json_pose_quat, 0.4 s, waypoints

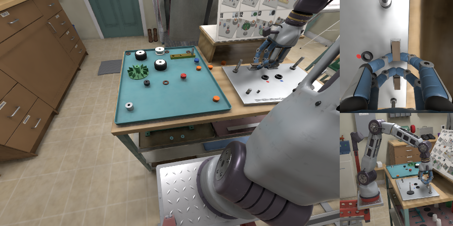R 717 -302 32, 1 5 -100, 100 -8 0, 10, tips 18 -12 146, 18 14 146, -18 5 143, -18 -6 143. Base. Camera 318 179 317, 57 -9 -81, -16 -99 0
{"arm": {"position": [0.717, -0.302, 0.032], "rotation": [0.018, -0.736, -0.677, -0.020], "gripper": 0.010, "thumb": [0.018, -0.012, 0.146], "index": [0.018, 0.014, 0.146], "middle": [-0.018, 0.005, 0.143], "ring": [-0.018, -0.006, 0.143]}, "base": [0.000, 0.000, 0.000]}

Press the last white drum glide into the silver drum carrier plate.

{"arm": {"position": [0.717, -0.302, 0.022], "rotation": [0.018, -0.736, -0.676, -0.020], "gripper": 0.000, "thumb": [0.018, 0.004, 0.139], "index": [0.018, -0.010, 0.135], "middle": [-0.018, -0.009, 0.136], "ring": [-0.018, 0.007, 0.136]}, "base": [0.000, 0.000, -0.001]}
